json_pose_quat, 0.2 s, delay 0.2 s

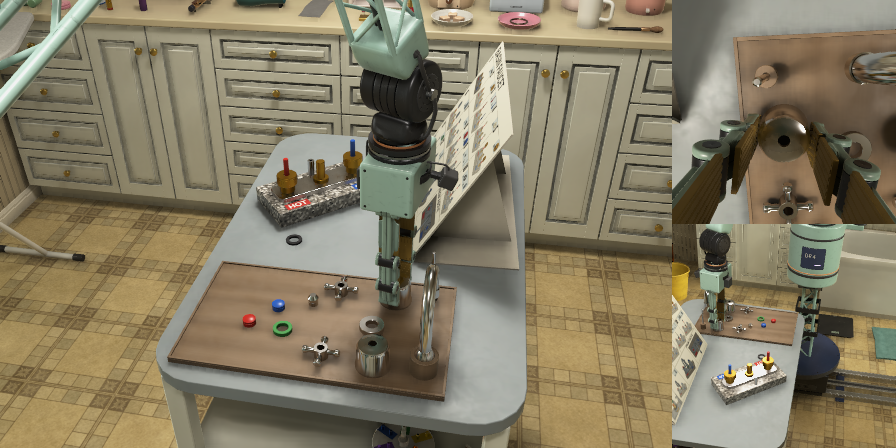R 738 -336 50, 0 0 -100, -99 16 0, 50. Base. Camera -140 -466 765, 80 21 -56, 23 -97 -3
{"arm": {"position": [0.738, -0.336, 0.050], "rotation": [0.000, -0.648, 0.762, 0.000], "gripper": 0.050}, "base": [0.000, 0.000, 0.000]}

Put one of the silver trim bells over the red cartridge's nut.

{"arm": {"position": [0.759, -0.316, 0.094], "rotation": [0.002, -0.661, 0.750, 0.001], "gripper": 0.041}}
